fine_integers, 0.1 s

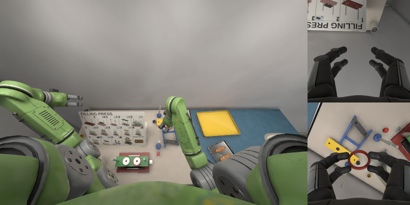R 354 -98 1037, 1 1 -100, -68 74 0, 39, tips 18 -27 131, 18 28 131, -18 28 131, -18 -26 131. L 439 457 1199, 50 0 -87, 0 100 1, 58, tips 19 37 147, 18 -37 147, -18 -37 146, -18 37 147. Base. Camera 102 0 1682, 56 0 -83, -1 -100 0
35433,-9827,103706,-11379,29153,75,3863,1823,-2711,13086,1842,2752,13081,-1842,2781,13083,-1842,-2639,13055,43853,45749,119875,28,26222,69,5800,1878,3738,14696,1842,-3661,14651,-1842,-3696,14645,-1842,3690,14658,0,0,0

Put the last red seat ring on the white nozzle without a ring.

34315,-9498,102408,-11762,29125,6,2403,1822,-2031,12793,1842,1750,12683,-1842,1775,12687,-1842,-1659,12664,43880,45772,119860,28,26229,79,5809,1824,3775,14623,1842,-3741,14685,-1842,-3708,14719,-1842,3735,14632,19,1,-3
